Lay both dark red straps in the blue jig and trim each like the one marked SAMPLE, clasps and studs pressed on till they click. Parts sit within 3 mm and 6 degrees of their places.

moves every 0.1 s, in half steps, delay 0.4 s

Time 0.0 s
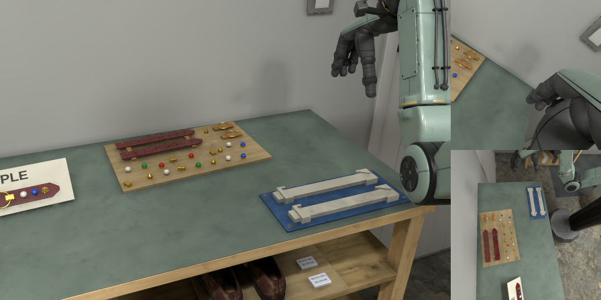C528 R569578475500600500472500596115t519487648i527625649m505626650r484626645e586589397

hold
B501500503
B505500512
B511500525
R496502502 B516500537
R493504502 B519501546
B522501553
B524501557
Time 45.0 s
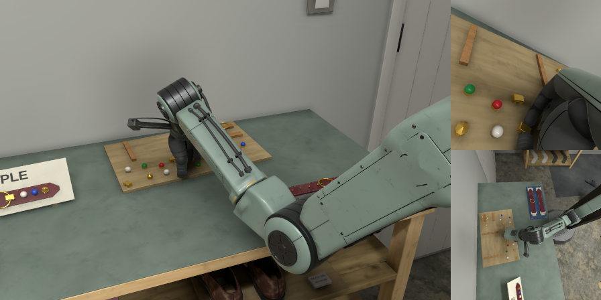C528 R474634470500600500504500600001t522541629i524571630m508552589r487548580e531608381

Rm500500496
Rm500500497r500501497
R500498500t501502500
hold
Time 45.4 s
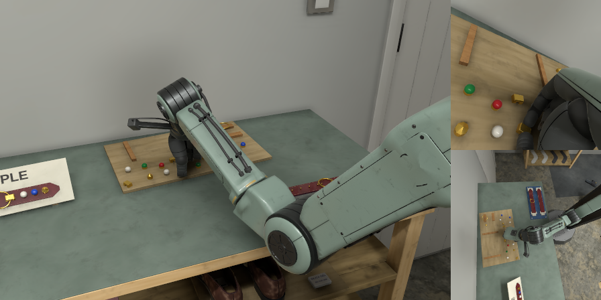C528 R474634470500600500504500600001t522540629i524569630m508552588r487548579e531608381

R500496500m500500499
hold
R500496500
hold
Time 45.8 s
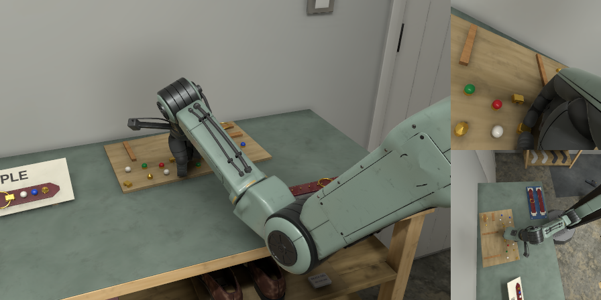C528 R474634470500600500504500600000t522541628i524569630m508553584r487549575e531608381

hold
hold
R503486499500498500500
R511470497500496500500
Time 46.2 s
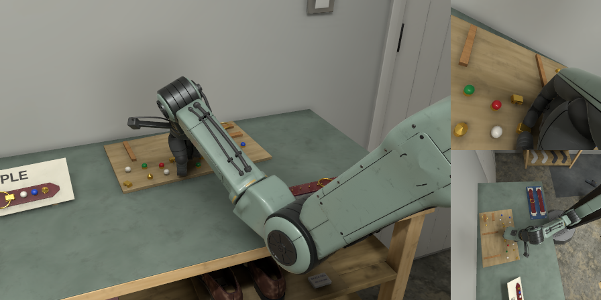C528 R474633470500600500504500600001t522541629i524569630m508553583r487549574e531608381

R533466493500494500500m500500501
R559470489500490500500
R579476485500488500500t500501500r500500501
R594480484500488500500
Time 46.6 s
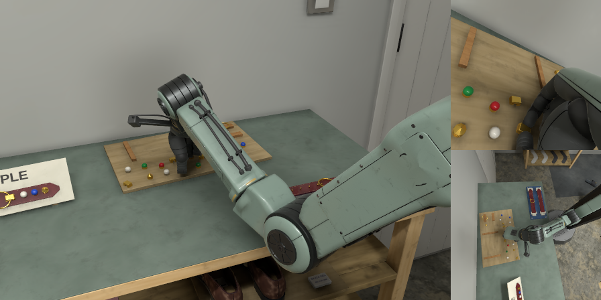C528 R475631470500600500503500600001t522541629i524569630m508553583r487549574e531608381

R602486481498488499500m500500501
R605490481498488499500
R606494482498488499500
R606496482498488499500
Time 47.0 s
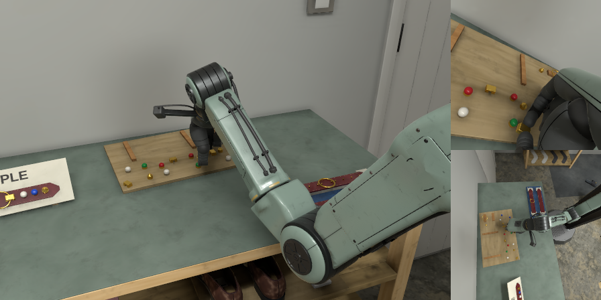C528 R489625468500600501495499600001t522541629i524569630m508553584r487549575e538611379

R606498482498488499500
R605500481498488499500
R605502481498488499500
R605504481498488499500
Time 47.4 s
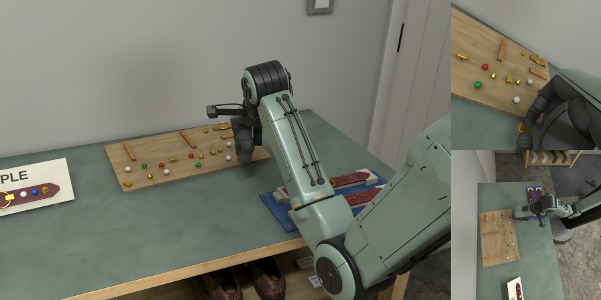C528 R512622464499600501486499599001t522541629i524569630m508552585r487549575e550618374

R602506481498488499500
R597510483499490497500
R584512485499490497500
R569514488498490499500
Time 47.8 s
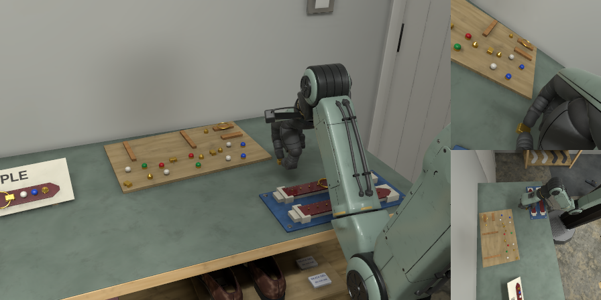C528 R535622459499600500476500597001t522541629i524569630m508552585r487549575e562621369

R549516491500492500500
R531518494500494500500
R514512499
hold
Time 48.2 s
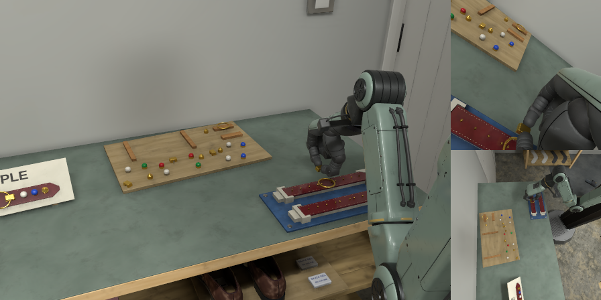C528 R553624456500600500469500595001t522541629i524569630m508552585r487549575e570623364

R500500500499500497500
hold
R500498500500500500500
hold
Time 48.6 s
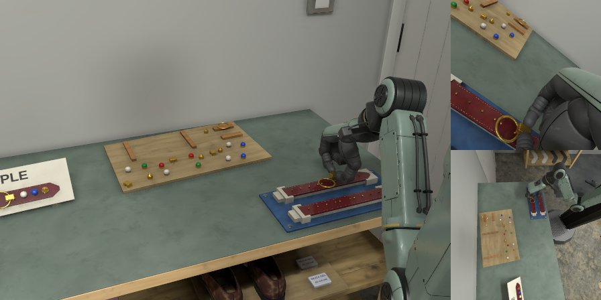C528 R561627454499600500464500593001t522541629i524569630m508552585r487549575e573624361

R500500500
R500502500500502500500
R500502500500506500500
R498504499500506500500
R500504500500506500500
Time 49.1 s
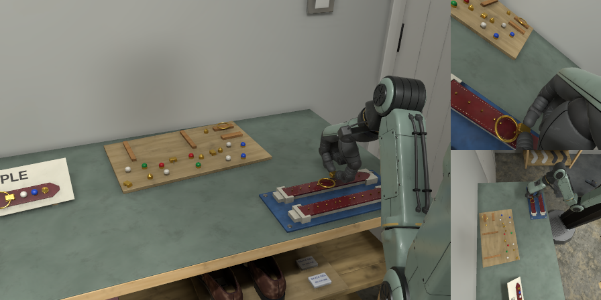C528 R561627455500600500464500593001t522541629i524569630m508552585r487549575e572624361

R500508500500506500500
R500510500500504500500
R500510500
R500508500
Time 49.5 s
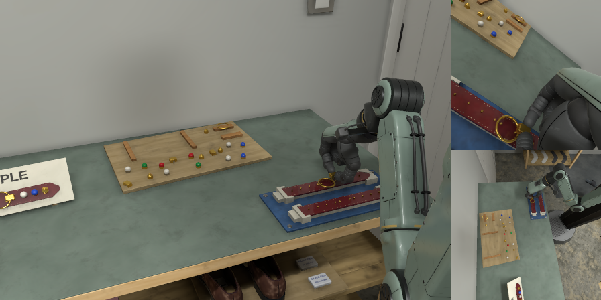C528 R561628454500600500468500595001t522541629i524569630m508552585r487549575e572624361

hold
hold
hold
Rt500501500i500499500
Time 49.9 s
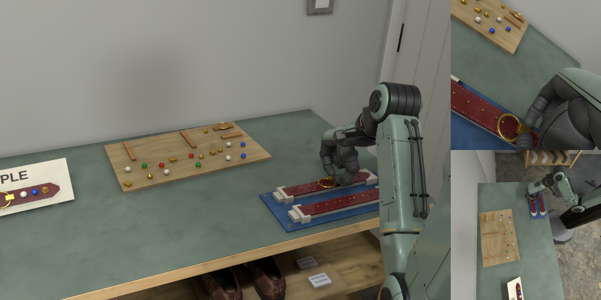C528 R561630455500600500470500595001t522541629i524569630m508552585r487549575e572624359

Rt500500499i500499500
Rt500499500i500501500
Rt500499500
Rt500499500i500502500
Rt500498500i500502500
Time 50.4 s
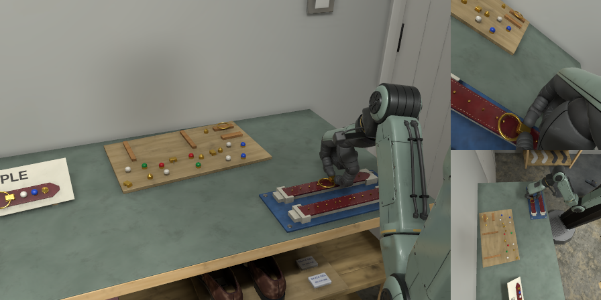C528 R561630455500600500470500595001t522541629i524569630m508552585r487549575e572625359

Rt500496500i499505500
Rt500497500
Rt500499500
Rm500500502r500499502
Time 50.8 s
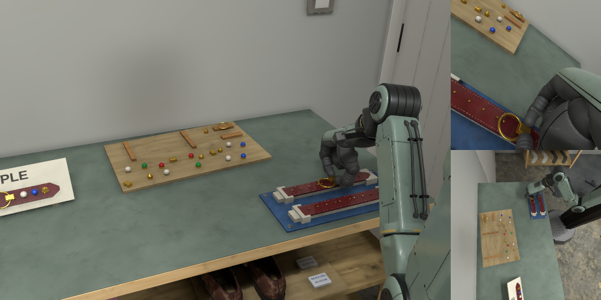C528 R561630455500600500470500595003t522539629i524570630m508553585r487549575e572625359

Rt500501500m500500503r500499503
Rr500499503
Rm500500503r500500502
Rr500500502
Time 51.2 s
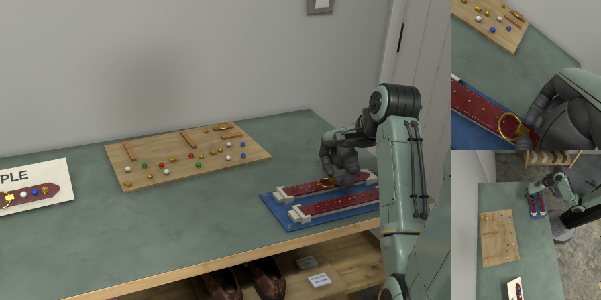C528 R561630455500600500470500595008t522537629i524575631m508552585r487549575e572625359

hold
R500496500
R499490497
R501488494
R502488485
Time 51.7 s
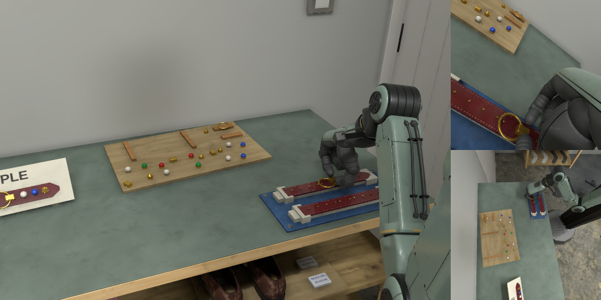C528 R561630455500600500470500595007t522537629i524575631m508552589r487548579e572625359

R503492479
R504498477
R504502484
R501506494
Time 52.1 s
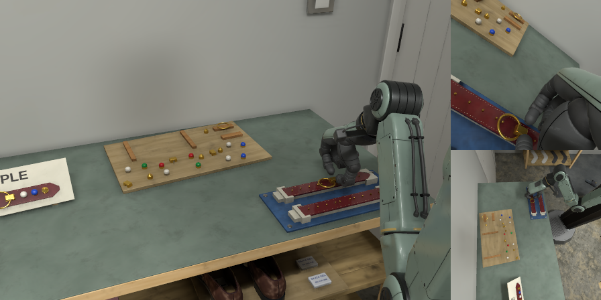C528 R561629454500600500470500595007t522537629i524575631m508552589r487548580e572624359

R500512500
R500516500
R501518498
R501524498
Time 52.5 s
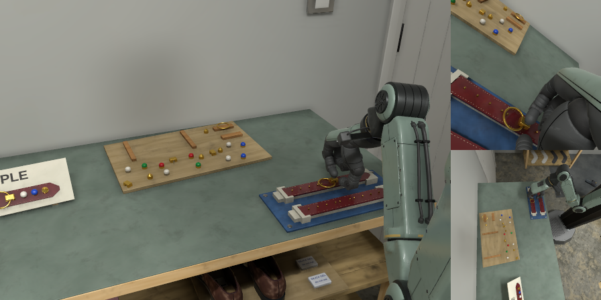C528 R562628449500600500470500595007t522537629i524575631m508552589r487548580e572625356

R501524498i499502503
R500522496
R500514496
R500502496i499503505
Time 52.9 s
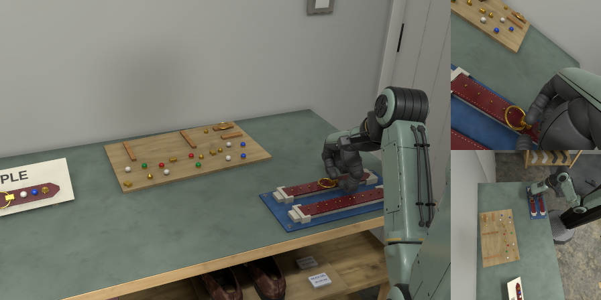C528 R562630450500600501470499595007t522537629i524574628m508552589r487548580e572625355

R499488497i499503505
R500476500
R500476500i500501501
Ri500499498
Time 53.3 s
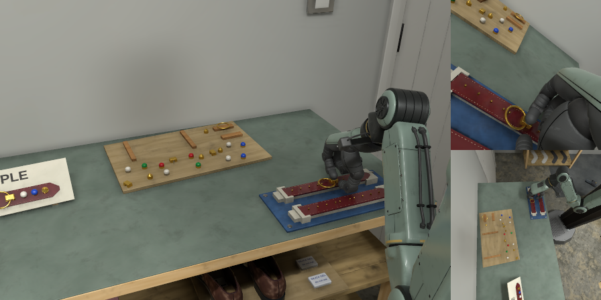C528 R562630450499600502470498595007t522537629i524574629m508552589r487548580e572625354

R500496500i500498498
hold
Ri500499499
R492494502
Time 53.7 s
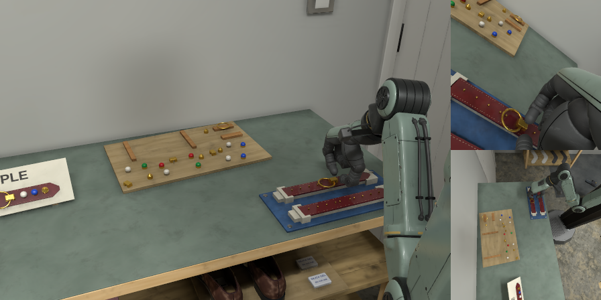C528 R562626449500600500470500595008t522537629i523577633m508552589r487548580e572625357

R477486508
R457482515500498500500
R441484520
R426488525500496500500
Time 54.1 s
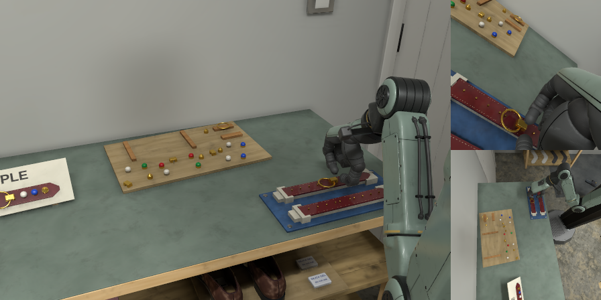C528 R562625449500600500470500595007t522537629i524575631m508552589r487548580e572625358

R414490530
R409492532502498501500
R406494532502496501500
R405496531
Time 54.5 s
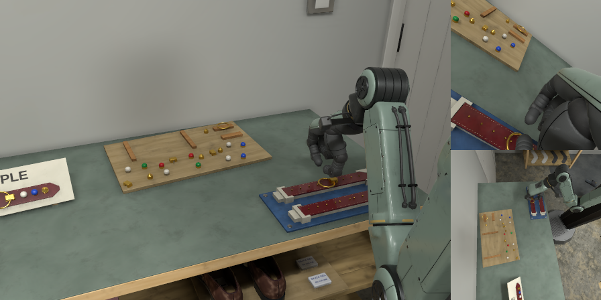C528 R553622452500600500469500595007t522537629i524575631m508552589r487548580e570623363

R404498533501498503500
R404500533501498503500
R406500532502496501500
R406502532
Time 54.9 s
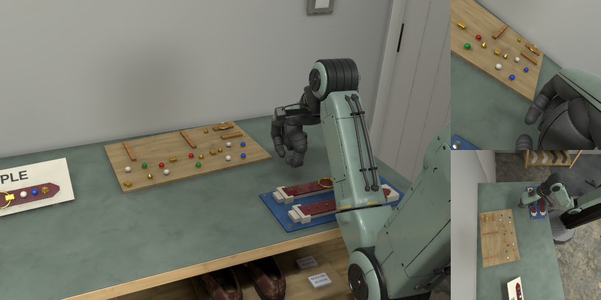C528 R531620460501600500466500594007t522537629i524575631m508552589r487548580e563621371

R405504534502498501500
R406506532502498501500
R406506532502496501500
R406510532
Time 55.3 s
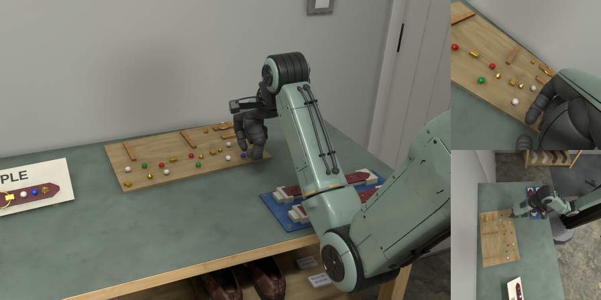C528 R510620467501600499464501593007t522537629i524575631m508552589r487548580e553616378

R409512532501498503500
R420516529501498503500
R434518525503498502500
R448520519503496502500
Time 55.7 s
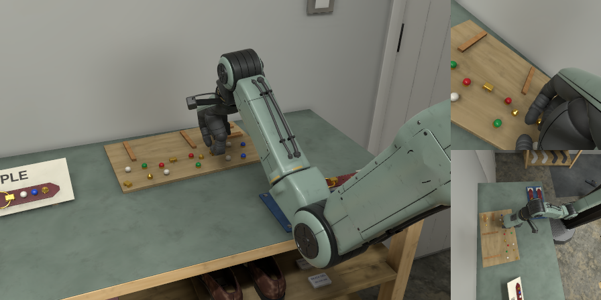C528 R489622475501600499462501593007t522537629i524575631m508552589r487548580e543610385

R467522514
R484518507
R496510503
hold
